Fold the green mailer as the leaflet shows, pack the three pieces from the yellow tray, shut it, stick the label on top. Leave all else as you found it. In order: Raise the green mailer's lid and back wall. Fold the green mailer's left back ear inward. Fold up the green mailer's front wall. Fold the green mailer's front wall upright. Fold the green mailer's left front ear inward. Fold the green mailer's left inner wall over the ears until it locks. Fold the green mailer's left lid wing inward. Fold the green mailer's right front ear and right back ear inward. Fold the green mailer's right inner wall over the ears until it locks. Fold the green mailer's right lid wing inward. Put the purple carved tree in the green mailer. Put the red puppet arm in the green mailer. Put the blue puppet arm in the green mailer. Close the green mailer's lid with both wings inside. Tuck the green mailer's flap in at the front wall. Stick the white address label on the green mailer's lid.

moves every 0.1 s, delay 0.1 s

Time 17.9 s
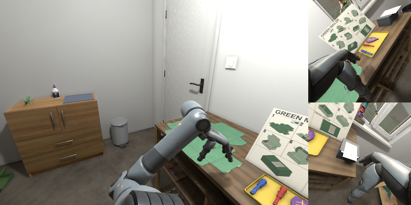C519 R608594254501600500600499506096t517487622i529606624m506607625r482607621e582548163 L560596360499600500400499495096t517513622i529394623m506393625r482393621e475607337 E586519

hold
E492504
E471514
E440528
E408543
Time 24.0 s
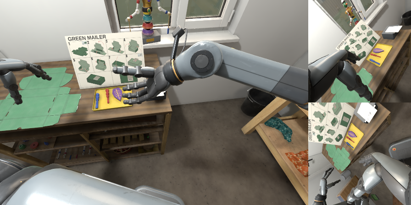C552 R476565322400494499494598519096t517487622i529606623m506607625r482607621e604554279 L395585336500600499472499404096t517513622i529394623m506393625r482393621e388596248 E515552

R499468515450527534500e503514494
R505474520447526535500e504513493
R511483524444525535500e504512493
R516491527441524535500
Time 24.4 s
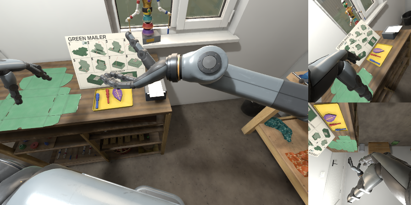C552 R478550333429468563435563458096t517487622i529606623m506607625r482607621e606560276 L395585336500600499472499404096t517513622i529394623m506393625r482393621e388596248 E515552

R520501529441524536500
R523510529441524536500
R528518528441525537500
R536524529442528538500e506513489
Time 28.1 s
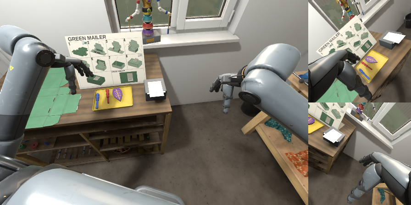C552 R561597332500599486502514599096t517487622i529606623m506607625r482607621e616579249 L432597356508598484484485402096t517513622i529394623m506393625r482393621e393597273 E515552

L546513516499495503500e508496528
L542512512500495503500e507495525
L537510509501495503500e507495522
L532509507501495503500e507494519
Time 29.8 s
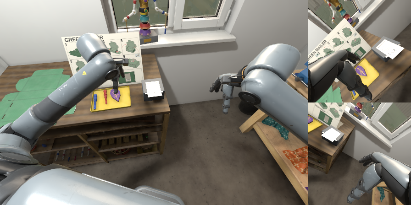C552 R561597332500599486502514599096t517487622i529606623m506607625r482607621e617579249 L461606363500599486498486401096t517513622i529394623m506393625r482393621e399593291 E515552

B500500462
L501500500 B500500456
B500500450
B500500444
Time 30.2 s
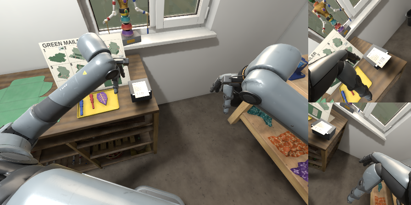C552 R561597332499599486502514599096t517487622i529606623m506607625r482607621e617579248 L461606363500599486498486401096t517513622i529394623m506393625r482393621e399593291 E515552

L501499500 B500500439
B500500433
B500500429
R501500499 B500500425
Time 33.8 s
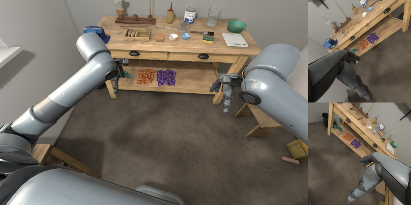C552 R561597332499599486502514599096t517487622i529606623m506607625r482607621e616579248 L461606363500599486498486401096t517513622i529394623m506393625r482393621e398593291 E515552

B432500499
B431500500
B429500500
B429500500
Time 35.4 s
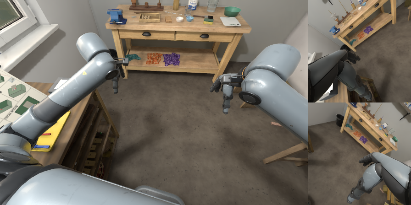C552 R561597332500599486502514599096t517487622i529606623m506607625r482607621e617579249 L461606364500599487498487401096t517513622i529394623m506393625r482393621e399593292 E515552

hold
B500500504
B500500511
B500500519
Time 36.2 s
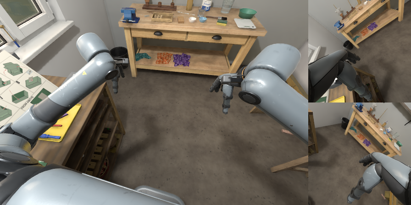C552 R561597332499599486502514599096t517487622i529606623m506607625r482607621e617579247 L461606363500599486498486401096t517513622i529394623m506393625r482393621e399593292 E515552

B500500551
L499499499 B500500557
R499500500 B500500561
R499500500500499500500 L499500500 B500500565
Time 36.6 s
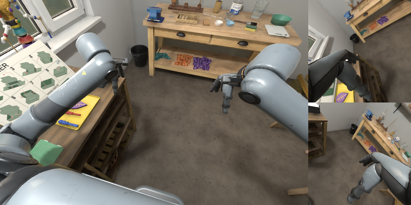C552 R561597332499599486502514599096t517487622i529606623m506607625r482607621e617579246 L460606363500599486498486401096t517513622i529394623m506393625r482393621e400593293 E515552

B500500570
L500500500500499500500 B500500574
B500500578
R499500500 L499500499 B500500581
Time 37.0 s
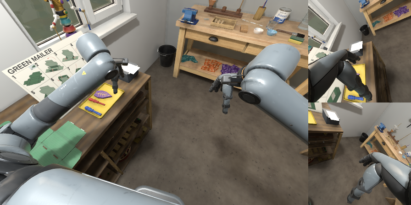C552 R561597332499599486501514599096t517487622i529606623m506607625r482607621e616579249 L460606363500599486499486401096t517513622i529394623m506393625r482393621e398593291 E515552

B500500582
B500500583
B500500584
B500500584
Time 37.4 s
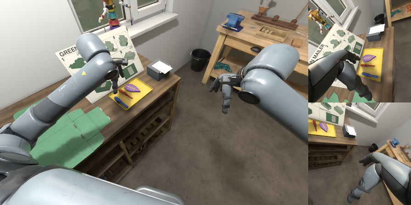C552 R560597332499599486501514599096t517487622i529606623m506607625r482607621e616579249 L460606363500599486499486401096t517513622i529394623m506393625r482393621e398593290 E515552

B500500583
B500500581
B500500580
B500500579
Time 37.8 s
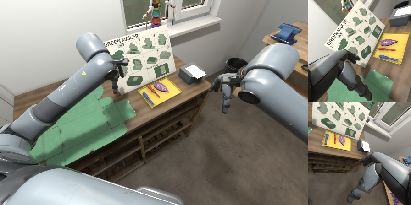C552 R560597332499599486501514599096t517487622i529606623m506607625r482607621e616579249 L460606363500599486499486401096t517513622i529394623m506393625r482393621e398593290 E515552

B500500575
B500500571
B500500567
L501500500 B500500563
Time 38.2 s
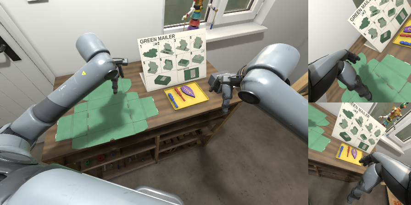C552 R560597332500599486501514599096t517487622i529606623m506607625r482607621e616579249 L460606363500599486499486401096t517513622i529394623m506393625r482393621e398593290 E515552

B500500558
B500500551
R501499499 B500500544
L501499500 B500500539
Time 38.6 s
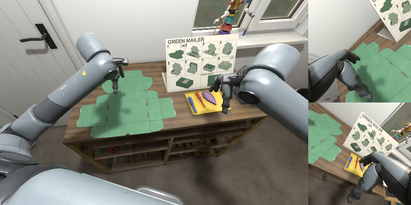C552 R561597332500599486501514599096t517487622i529606623m506607625r482607621e616579249 L460606363500599486499486401096t517513622i529394623m506393625r482393621e398593290 E515552

B500500533
B500500526
L501500500 B500500519
R501500500 B500500512
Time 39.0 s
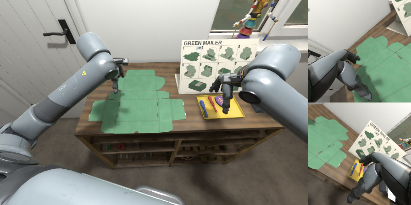C552 R561597332500599486501514599096t517487622i529606623m506607625r482607621e616579249 L461606363500599486499486401096t517513622i529394623m506393625r482393621e399593291 E515552

L501500500500501500500
hold
R501500499
hold
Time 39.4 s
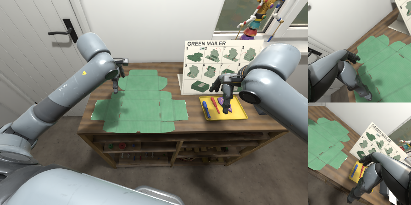C552 R561597332499599486501514599096t517487622i529606623m506607625r482607621e616579249 L461606363500599486498486401096t517513622i529394623m506393625r482393621e398593291 E515552

hold
hold
hold
Lm500512501r501507501
Lm500543489r503532498
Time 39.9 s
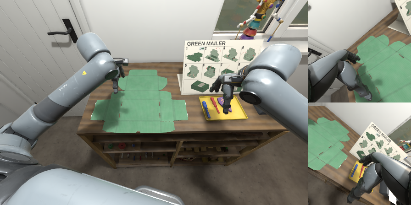C552 R561597332499599486501514599096t517487622i529606623m506607625r482607621e616579249 L461606363500599486498486401096t517513622i529394623m506396625r482395621e398593291 E515552

Li500501500m500558465r505560475
Lm500542456r504555450
Lm500519467r502530455
Lm500505486
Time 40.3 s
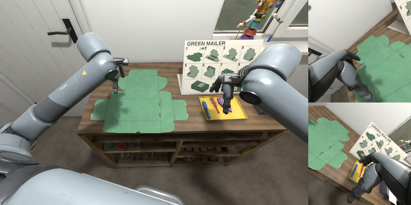C552 R561597332499599486501514599096t517487622i529606623m506607625r482607621e616579249 L461606363500599486498486401072t517513622i529395624m506453586r487459584e398593291 E515552

Lm500502493r500501493
Lr500500495
Rt503502501i500502499 Lm500500497r500499496
Rt530521502i501506497m500507499r500502499 Lr500499497
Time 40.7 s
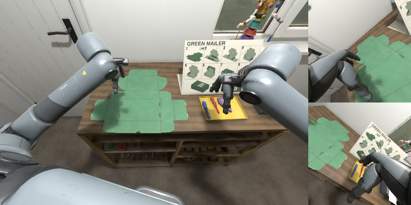C552 R561597332499599486501514599096t518488622i529606623m506607625r482607621e616579249 L461606363500599486498486401071t517513622i529395624m506456575r487460568e398593291 E515552

Rt555551492i502523487m500517496r499512495
Rt554577471i503531480m500530490r498519491
Rt520587455i503529478m500530485r497531480
Rt486568460i502515486m500525482r498520486
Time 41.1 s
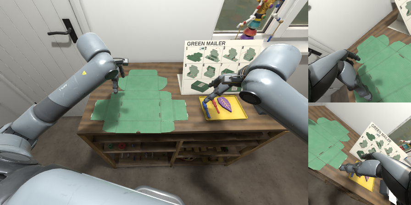C552 R561597332499599486501514599055t583565596i532635605m506638615r480629610e616579249 L461606363500599486498486401071t517513622i529395624m506456575r487460567e398593291 E515552

Rm500514488r499510492
Rt485514493i500503496m500508492r499507493
Rt494504499i500503496m500503497
R498504502t496502500 L497503501
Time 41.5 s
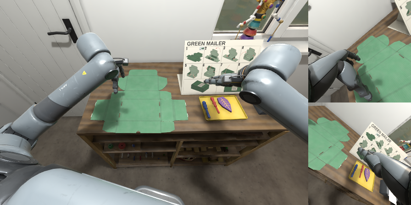C552 R561597332499599486501514599028t561602574i533642598m506652602r478643598e616579249 L461606363500599486498486401071t517513622i529395624m506456575r487460567e398593291 E515552

R494511505t499501500i500501499 L491509502
R488520510 L485515503500500499500
R483528514 L480521505500500498500
R480534517 L476525507500500498500
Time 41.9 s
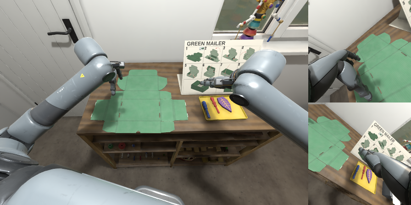C552 R556605336499599485501515599029t561602574i533643596m506653601r478644597e613582252 L455612365501599486498486401071t517513622i529395624m506456575r487460567e396594285 E515552

R478537518t498501500 L473527507500500498500
R477539518500501500500 L472529507
R477540519 L471531507501499498500
R477539519500500500500t501500500 L471530507501499498500
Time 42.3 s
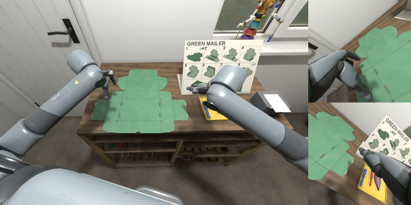C552 R547622344500599485502515599028t559603574i533643596m506653601r478644597e605589259 L443625368504599486498486401071t517513622i529395624m506456575r487460567e393596277 E515552

R477540519t501500500 L471529506500500498500
R478539518 L474528506500500498500
R480534517 L477525506
R484528514t499500500 L480520505500500499500
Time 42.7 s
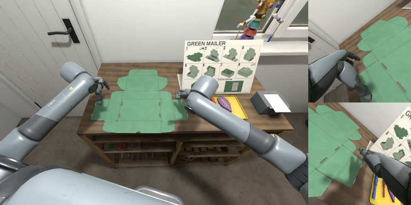C552 R537639353500599484502516599028t560602574i533643596m506653601r478644597e595595265 L432637371507599486498486401071t517513622i529395624m506456575r487460567e392597271 E515552

R488522510500501500500t498501500 L484515503500500499500
R493514506 L490510502
R497506503
L500500500
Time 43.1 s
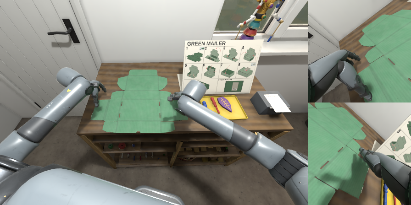C552 R533645356500599484503516599028t559603574i533643596m506653601r478644597e591597268 L427642373508599486497486401071t517513622i529395624m506456575r487460567e392597270 E515552

Rt500499500
Rt500499500
R500503499t499500500 L500504500
R500511499e501500499 L500511500
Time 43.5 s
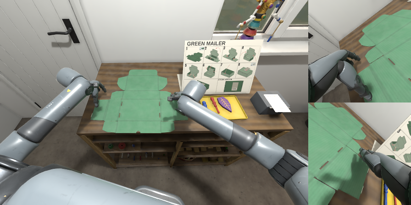C552 R533646356500599484503516599028t558603574i533643596m506653601r478644597e591597268 L427643373508599486497486401071t517513622i529395624m506456575r487460567e392598270 E515552

R500516499500499500500 L500516500
R501516500 L500516500
R500515500 L501514500
R500513499 L500513499
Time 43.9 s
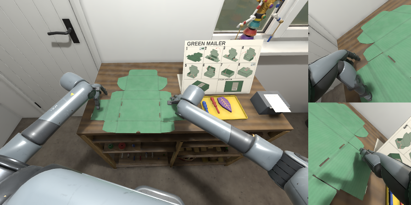C552 R533652356500599484502516599028t558603574i533643597m506653601r478644597e590598267 L427650373508599486498486401071t517513622i529395624m506456575r487460567e393600270 E515552

R500511499 L500510499
R500509499499500500500
hold
hold
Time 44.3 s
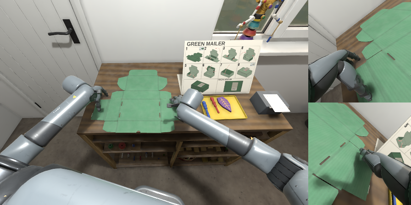C552 R533654357500599488502512599029t557603574i533643597m506655598r478644597e590599267 L427652373508599487497487401071t517513622i529395623m506456575r487460567e394600270 E515552

hold
R501503496m500497504 L505503498
R501500492 L509502494
R503499488m500496506 L511502491
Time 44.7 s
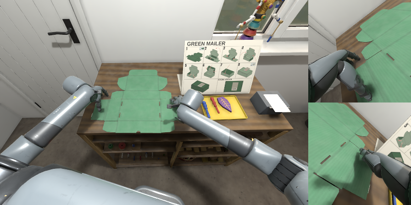C552 R534654354500599487502513599030t557603574i533643596m506656597r478644597e591599265 L429652371508599487498487401072t517513622i529393623m506456575r487460567e394601268 E515552

R506498485m500494507 L512501488
R510499481m500495506 L513501482499499500500i500503501
R513500479498499500500 L514501477i499505501
R514500478m500495506 L516502474i499506502
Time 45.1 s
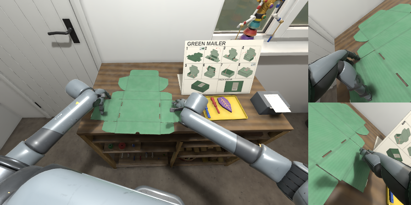C552 R537653347500599486501514599029t557603574i533643596m506654600r478644597e596600259 L434651364508599487499487401071t517513622i529394623m506456575r487460567e394602263 E515552

R514501478 L517502473i499507502
R514501479 L516502474i499508502
R514501480499499500500m500495505 L514502476499499499500i499509502
R514502481 L514503477i499508502
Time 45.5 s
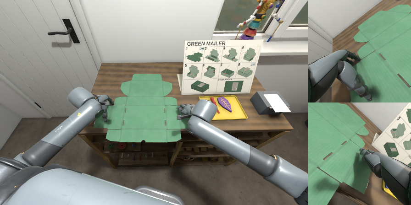C552 R543653338500599486500514599028t557603574i533643596m506652602r478644597e602599250 L440651354509599488500488401069t517513622i529398624m506456575r487460567e395603255 E515552

R513502481m500497503e514493485 L514503477498500500500i499509503
R512502483498500500500m500497503e512493487 L513503479i499509502
R510500486 L509502483498500500500i499509502
R505493494498499500500m500497503 L502495493
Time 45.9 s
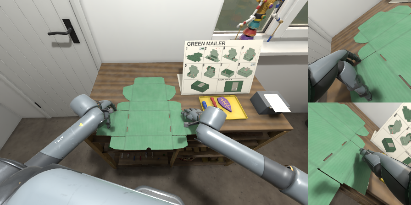C552 R548653331500599486499514599027t557603574i533643596m506652602r478644597e607597244 L445651345509599488500488401067t517513622i528403626m506456575r487460567e395604249 E515552

R499486500499498500500 L495488504498499499500e494495507
R492488495501495501500m500501500 L492486518501498494500i500495499
R484494483502491501500m500503497 L491490525503496489500i501489498
R480499474503488502500 L491494527504495486500i501488497
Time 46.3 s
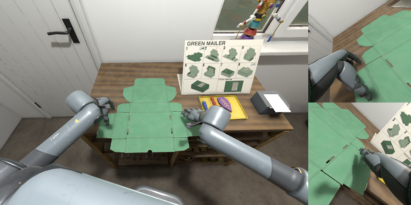C552 R544648327500599487491513599028t557603574i533643596m506652603r478644597e609595242 L442646351518598489503489401067t517513622i528402626m506456575r487460567e394603251 E515552

R479500471504486502500 L492495528505494485500
R478502470504485502500m500499500 L492496529505494485500
R477502470504485502500m500499500 L492497530505494485500
R477502470504486502500m500504495 L492498529505494485500
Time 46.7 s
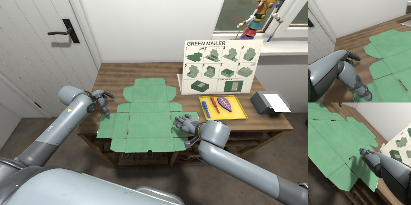C552 R536649317500600493472506596026t557603574i533643596m506648607r478644597e610595236 L440644363538592497508493401071t517513622i529395624m506456575r487460567e396605254 E515552

R477502469504486503500e504498485 L492498528506494485500
R477502469504485503500e504497487 L492499527506494485500
R478502469504485502500e502499487 L492498528505494485500
R478502470504486502500m500499500e501500487 L492499528505494485500
